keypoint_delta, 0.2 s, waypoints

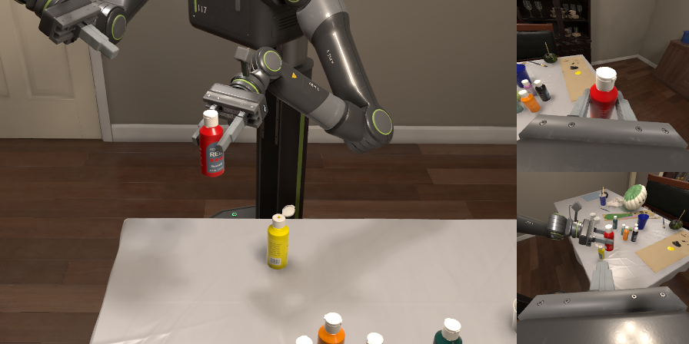R -270 406 1051, 79 50 -36, -42 0 -91, 0. L -79 527 930, -45 34 -83, -88 0 48, 42. Camera 1575, 1 54 84, 100 -1 0

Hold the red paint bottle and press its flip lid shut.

R500500500 L541508479518500488503501503
